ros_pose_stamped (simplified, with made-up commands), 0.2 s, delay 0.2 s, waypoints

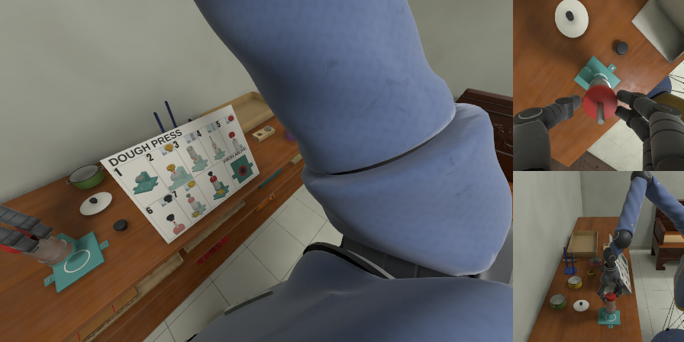R 530 325 979, 0 0 -100, -62 -78 0, 59, tips 0 -41 177, 15 40 178, -15 40 178. Base. Camera 124 -42 1353, 58 -36 -73, -52 -85 0
pose: {position: {x: 0.5295, y: 0.3254, z: 0.9789}, orientation: {x: -0.944, y: 0.330, z: 0.001, w: 0.002}}
gripper: {position: 0.0591}
thumb: {thumb_x: 0.0000, thumb_y: -0.0415, thumb_z: 0.1768}
index: {index_x: 0.0152, index_y: 0.0402, index_z: 0.1781}
middle: {middle_x: -0.0152, middle_y: 0.0400, middle_z: 0.1781}
base: {forward: 0.0000, left: 0.0000, turn_left: 0.000}

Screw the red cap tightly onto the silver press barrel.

pose: {position: {x: 0.5281, y: 0.3255, z: 0.9789}, orientation: {x: -0.998, y: -0.058, z: 0.000, w: 0.003}}
gripper: {position: 0.0595}
thumb: {thumb_x: 0.0000, thumb_y: -0.0413, thumb_z: 0.1768}
index: {index_x: 0.0152, index_y: 0.0405, index_z: 0.1781}
middle: {middle_x: -0.0152, middle_y: 0.0398, middle_z: 0.1782}
